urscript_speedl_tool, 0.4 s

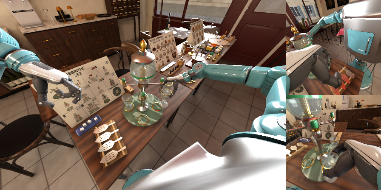R 141 433 408, -45 72 -53, -70 9 71, 53, tips 15 8 124, 24 77 126, 6 75 125. L -248 245 178, 10 88 -47, -98 0 -21, 34, tips 15 -13 111, 16 -81 111, 6 -43 74. Base. Camera 573, 0 74 67, 100 0 0

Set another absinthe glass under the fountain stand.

speedl(in_tool([0.113, -0.118, 0.140, -0.07, -0.11, -0.06]), a=5) # right
rq_move(153) # right
set_thumb([0.000, 0.000, 0.000]) # right
set_index([0.000, 0.000, 0.000]) # right
set_middle([0.000, 0.000, 0.000]) # right
speedl(in_tool([0.000, 0.000, 0.000, 0.00, 0.00, 0.00]), a=5) # left
rq_move(164) # left
set_thumb([0.000, 0.000, 0.000]) # left
set_index([0.000, 0.000, 0.000]) # left
set_middle([0.000, 0.000, 0.000]) # left
set_base([0.000, 0.000, 0.000])
